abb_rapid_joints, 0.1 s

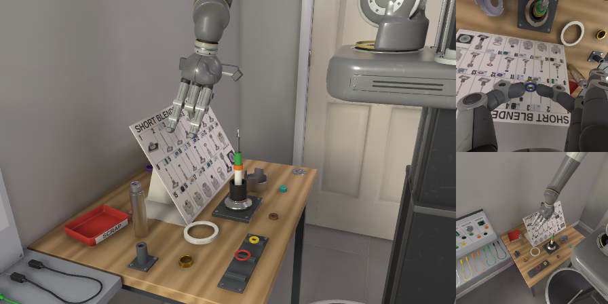R joints 13 29 18 130 -36 16 -66, 509 28 1039, 18 2 -98, -8 100 1, 18, tips 0 -24 158, 30 108 170, 0 17 161, -30 104 173. Torso joints 949. Base. Camera 91 885 1326, 33 -86 -38, -94 -35 -1
MoveAbsJ [13.4,28.8,18.0,130.0,-36.2,16.4,-66.2], vmax, fine, tool0;
g_MoveTo 17.8;
Set_thumb [0.0,-23.7,158.3];
Set_index [30.3,108.3,170.1];
Set_middle [0.0,17.4,160.7];
Set_ring [-30.3,103.5,173.1];
Set_torso [949.2];
Set_base [0.0,0.0,0.0];

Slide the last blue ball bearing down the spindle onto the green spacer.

MoveAbsJ [13.3,29.0,17.8,129.7,-36.3,16.3,-66.2], vmax, fine, tool0;
g_MoveTo 3.1;
Set_thumb [0.0,-18.9,156.1];
Set_index [30.3,108.2,170.2];
Set_middle [0.0,9.5,157.3];
Set_ring [-30.3,108.6,169.5];
Set_base [-37.4,0.0,0.0];
